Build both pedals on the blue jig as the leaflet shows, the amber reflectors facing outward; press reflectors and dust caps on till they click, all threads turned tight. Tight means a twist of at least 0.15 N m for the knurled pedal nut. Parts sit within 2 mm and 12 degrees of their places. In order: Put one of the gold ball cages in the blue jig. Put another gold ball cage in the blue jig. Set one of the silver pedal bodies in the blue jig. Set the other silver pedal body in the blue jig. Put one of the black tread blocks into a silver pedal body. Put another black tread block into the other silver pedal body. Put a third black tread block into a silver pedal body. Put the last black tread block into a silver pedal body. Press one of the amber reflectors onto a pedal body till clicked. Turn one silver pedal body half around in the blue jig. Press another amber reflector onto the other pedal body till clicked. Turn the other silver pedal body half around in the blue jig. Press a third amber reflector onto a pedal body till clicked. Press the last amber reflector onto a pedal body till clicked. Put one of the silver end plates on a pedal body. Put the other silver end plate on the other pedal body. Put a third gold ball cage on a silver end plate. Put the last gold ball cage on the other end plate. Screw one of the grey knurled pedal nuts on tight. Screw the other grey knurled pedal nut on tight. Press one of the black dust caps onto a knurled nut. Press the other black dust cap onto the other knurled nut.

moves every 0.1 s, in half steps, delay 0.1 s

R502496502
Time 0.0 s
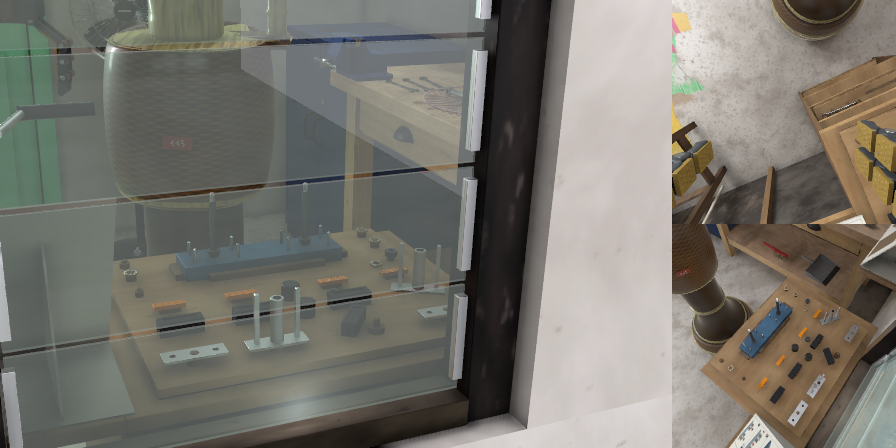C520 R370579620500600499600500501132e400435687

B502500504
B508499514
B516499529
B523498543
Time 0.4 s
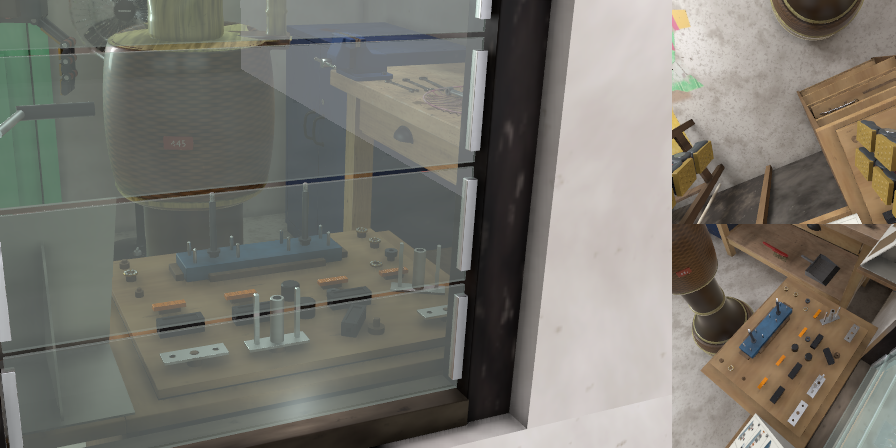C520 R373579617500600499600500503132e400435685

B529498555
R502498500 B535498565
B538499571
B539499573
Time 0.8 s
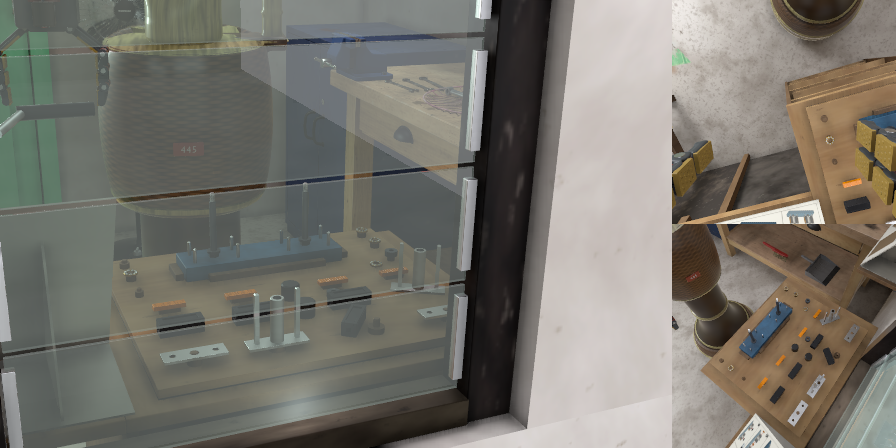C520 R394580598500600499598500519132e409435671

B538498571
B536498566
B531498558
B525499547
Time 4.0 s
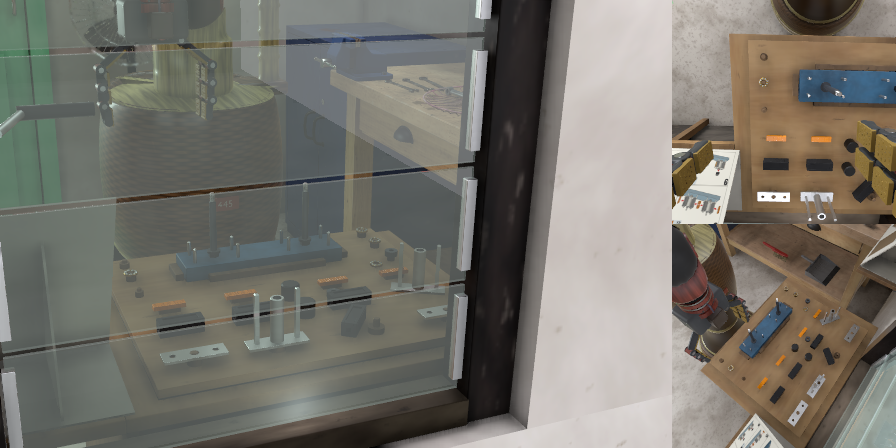C520 R436579575500600499589500545132e432449661

Re502518500
hold
hold
hold
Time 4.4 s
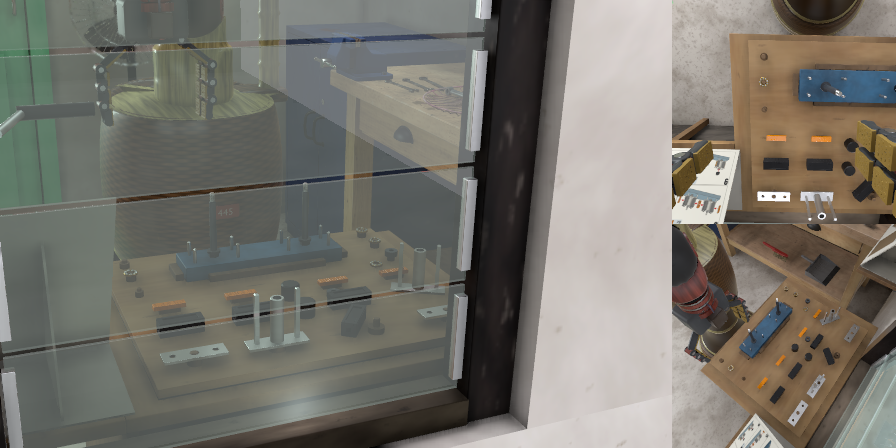C520 R436579575500600499589500545132e432453663

hold
hold
R487514507500500500460
R475534509500500500460
R469550511500500500460
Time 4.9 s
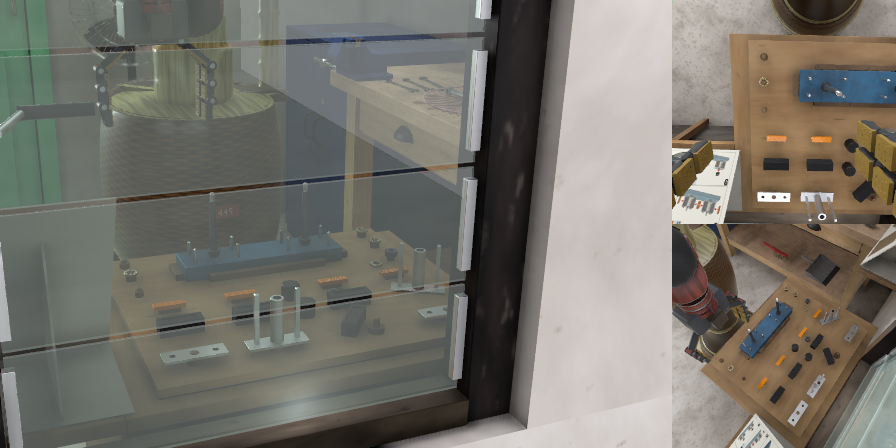C520 R435580575500600499589500545132e431453662

R469552509
R471556509498500500460
R473558509498500500460
R477558509498500500460
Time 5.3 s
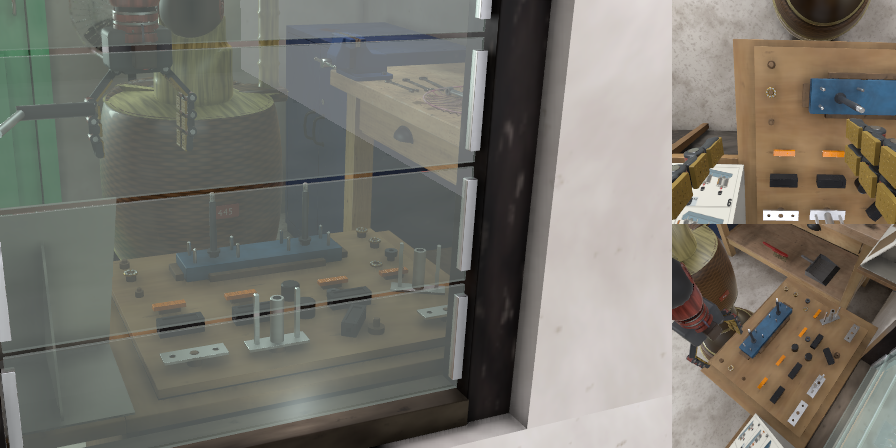C520 R429592576500600499589500545113e429456657

R481560510500500502460
R483560508500500502460
R487562507500500500460
R487560505498500500460
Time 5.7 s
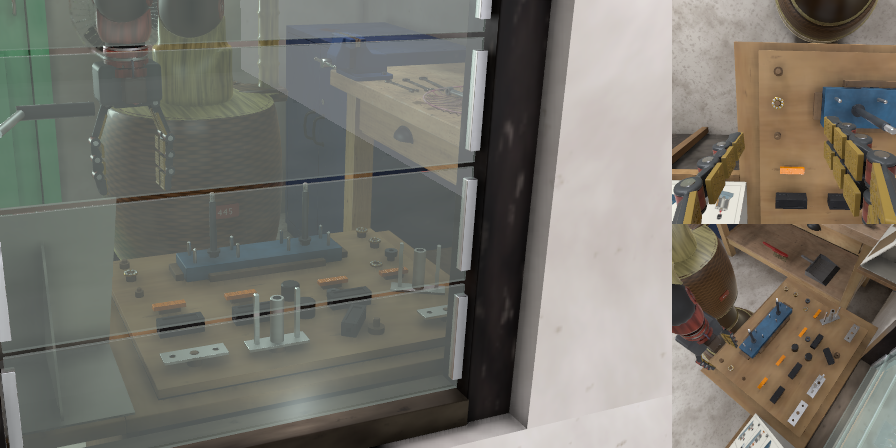C520 R424605578500600500589500545076e427460651

R489562507498500500466
R491562507
R495562506
R496562504
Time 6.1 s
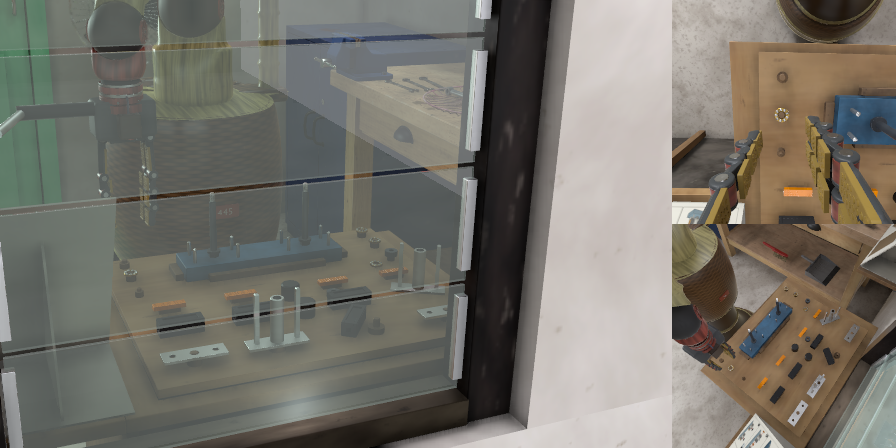C520 R422618578501600499589500545040e426467643

R498560502
R500548504
R500534504
R500514502
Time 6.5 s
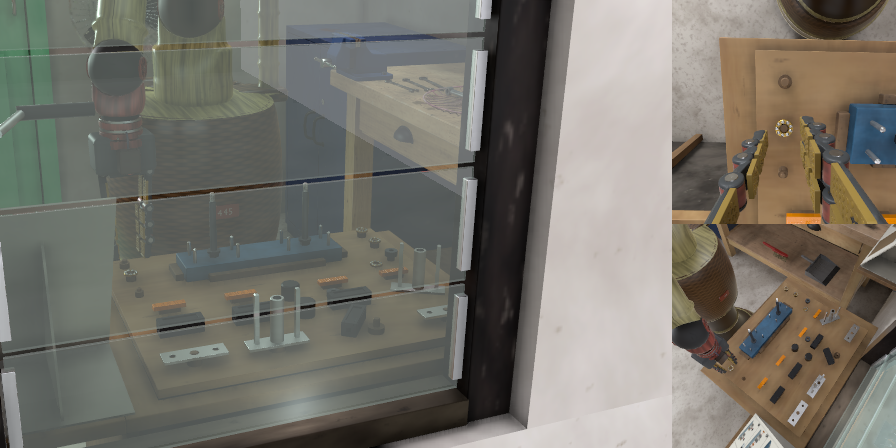C520 R421631578501600499589500545033e425474635

R500502502
R502496502
hold
hold
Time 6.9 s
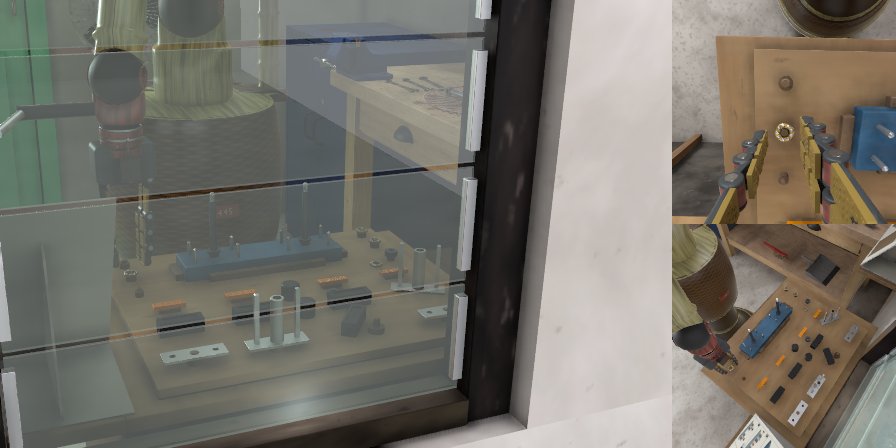C520 R421633578500600499589500545033e425475634

hold
R502494504
hold
hold
hold
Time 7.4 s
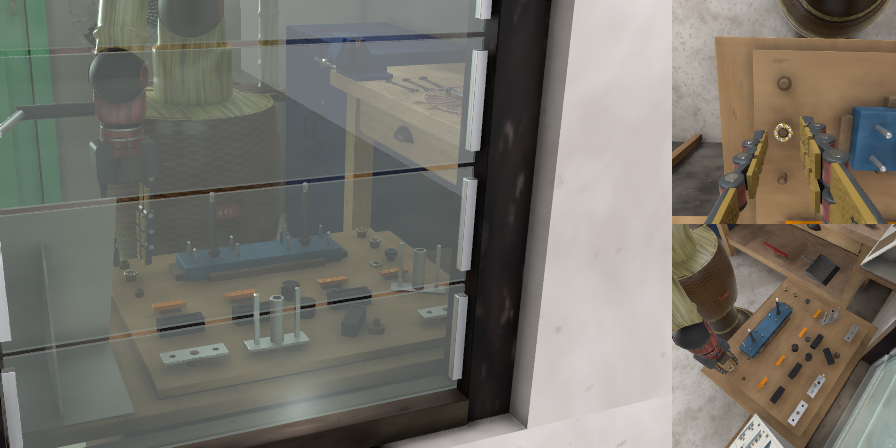C520 R421633578500600499589500545033e425475634

R502510500500500502500
R502522500
R502524502
R500516502
R500506502
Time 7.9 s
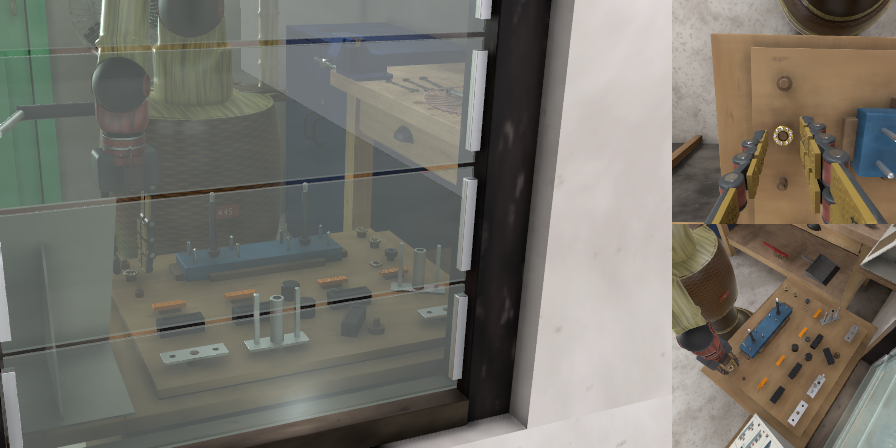C520 R422637578500600499589501545033e425477632

hold
hold
R502496502500500500467
hold
hold
